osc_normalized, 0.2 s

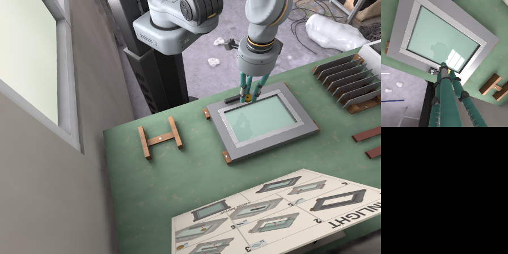R 456 -64 91, 1 -1 -100, 66 -75 2, 25. Base. Camera 640 -485 661, -39 33 -86, 75 66 -9

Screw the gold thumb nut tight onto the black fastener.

[-0.089, 0.168, -0.013, 0.000, 0.000, 0.318, 0.73, 0.000, 0.000, 0.000]
